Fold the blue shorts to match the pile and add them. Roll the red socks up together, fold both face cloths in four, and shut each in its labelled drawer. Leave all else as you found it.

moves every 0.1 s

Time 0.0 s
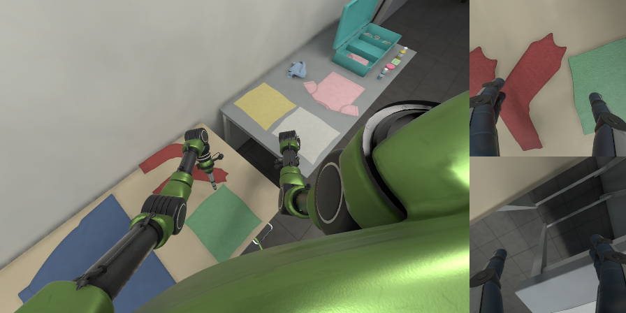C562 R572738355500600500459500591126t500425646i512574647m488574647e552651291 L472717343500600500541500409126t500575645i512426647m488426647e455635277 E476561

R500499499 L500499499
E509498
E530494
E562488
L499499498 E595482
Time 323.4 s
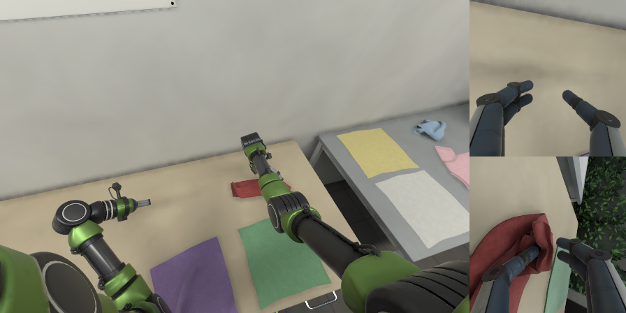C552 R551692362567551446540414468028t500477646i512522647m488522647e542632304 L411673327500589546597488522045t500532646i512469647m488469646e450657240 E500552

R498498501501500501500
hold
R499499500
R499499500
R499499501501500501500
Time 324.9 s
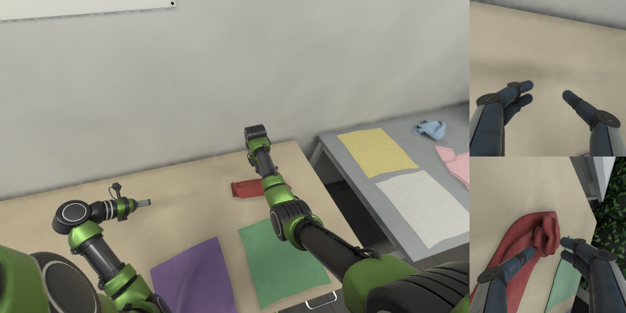C552 R544685367553573458557432454039t500471646i512528647m488528647e545636299 L411673327500589546597488522045t500532646i512469647m488469646e450657240 E500552

R504479494515499519500t500489500i500511500m500511500
R510485491514498519500t500487500i500513500m500513500
R513490489514497520500
R516492487514497520500
R516493486514497520500
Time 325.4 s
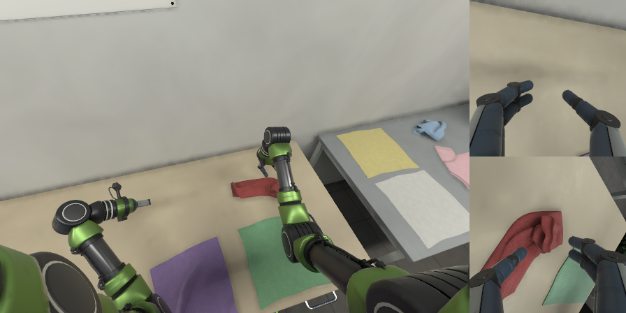C552 R548680364531592476574461445065t500458646i512541647m488540647e553646287 L411673327500589546597488522045t500532646i512469647m488469646e450657240 E500552

R516494486514497519500
R516494487514496519500
R516494487514496520500
R516494487514496520500
R515494487513497519500
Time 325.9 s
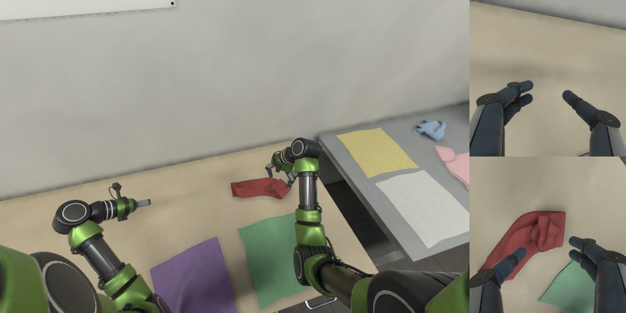C552 R553678360505600496583493445066t500458646i512541647m488541647e560652273 L411673327500589546597488522045t500532646i512469647m488469646e450657241 E500552

R511495490510498513500
hold
hold
hold
R500500499500500501500
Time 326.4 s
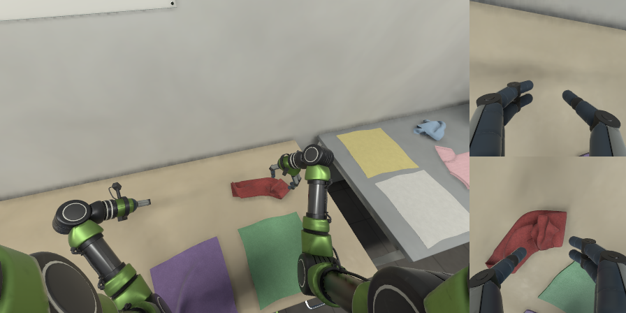C552 R555677358497600503584504446066t500458646i512541647m488541647e562654267 L411673327500589546597488522045t500532646i512469647m488469646e450657241 E500552

hold
hold
hold
R500504498504502505500t500504500i500496500m500496500
R500508497507504510500t500505500i500495500m500495500
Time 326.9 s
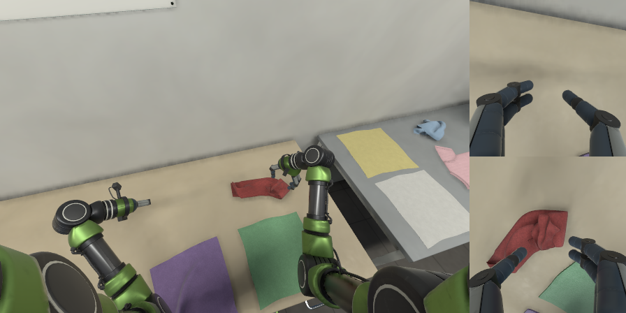C552 R555678358493600505583508445062t500460646i512539647m488539647e562654266 L411673327500589546597488522045t500532646i512469647m488469646e450657241 E500552

R500512496510505514500t500505500i500495500m500495500
R500513495511506515500t500505500i500495500m500495500
R500514495512506516500t500504499i500497499m500497499
R500514495512506516500t500513497i500490498m500490498
R499515497510504514500t500504500i500497500m500497500
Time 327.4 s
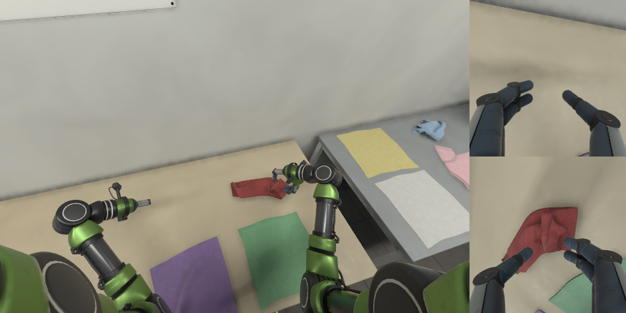C552 R554683357476595519575531442047t500468645i512532646m488532646e562656255 L411673327500589546597488522045t500532646i512469647m488469646e450657241 E500552

R498515499508502511500t500498501i500501501m500501501
R498515501507501509500
R498515501506501507500i500502500m500502500
R496511503505501505500
R493506504
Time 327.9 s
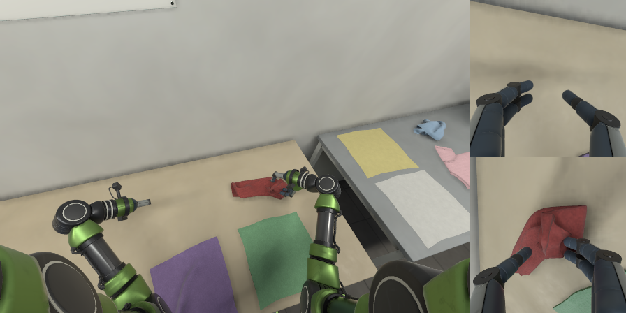C552 R553689358464589529569546444049t500466646i512533647m488533647e561657250 L411673327500589546597488522045t500532646i512469647m488469646e450657241 E500552

R492502506
R491501506
R491501507
R491501507
R491500506
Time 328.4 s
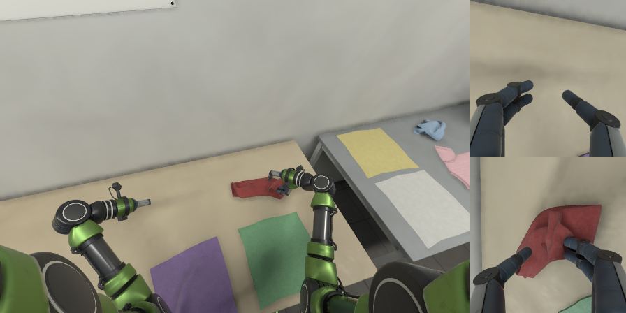C552 R549690361464588530569547445049t500466646i512533646m488533646e561657251 L411673327500589546597488522045t500532646i512469647m488469646e450657241 E500552

R492500505
R493500505
R493500505
R493500505
R493499505
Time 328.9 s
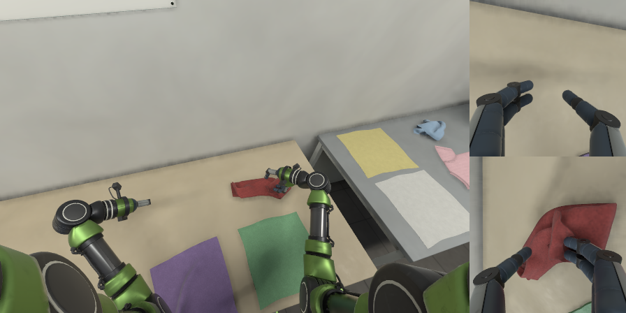C552 R546690363464588529569547444049t500466646i512533646m488533646e561657253 L411673327500589546597488522045t500532646i512469647m488469646e450657241 E500552

R493499505
R493499505
R492500505
R493501505
R495501503
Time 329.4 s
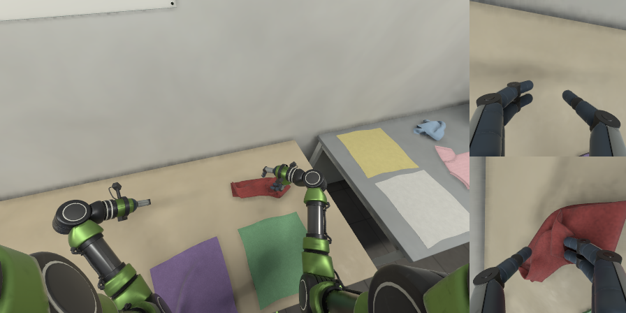C552 R543690366464588530569547445049t500466646i512533646m488533646e561656254 L411673327500589546597488522045t500532646i512469647m488469646e450657241 E500552

hold
hold
hold
R498500501
R495500503
R494501504
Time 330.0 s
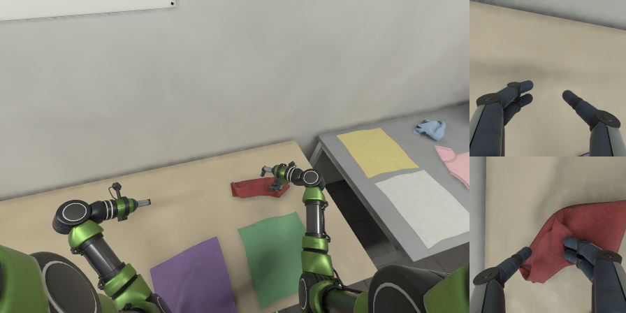C552 R542690367464588530569547444050t500466646i512533646m488533646e561656255 L411673327500589546597488522045t500532646i512469647m488469646e450657241 E500552

R493501505
R493501505
R493501505
R493501505
R493502505
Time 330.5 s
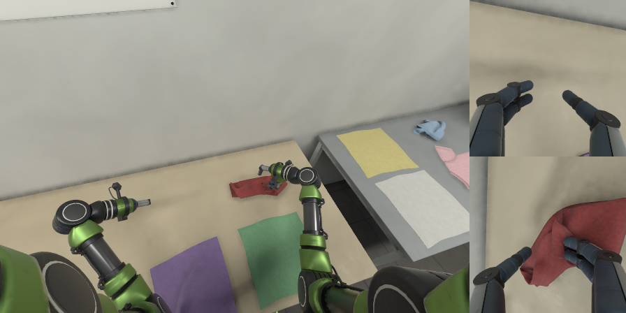C552 R539691369464588530569547444049t500466646i512533646m488533646e560656257 L411673327500589546597488522045t500532646i512469647m488469646e450657241 E500552

R493502505
R493502505
R493502505
R493501505
R494496504
